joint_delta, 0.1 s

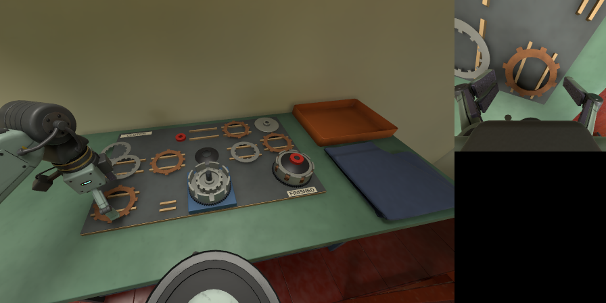R joints -103 101 73 121 -109 -98 45, 524 248 896, 0 0 -100, -92 -39 0, 116. Torso joints 581. Base. Camera 235 -15 1312, 69 -13 -71, -18 -98 0

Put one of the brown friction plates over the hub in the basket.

R500497503502504502499500
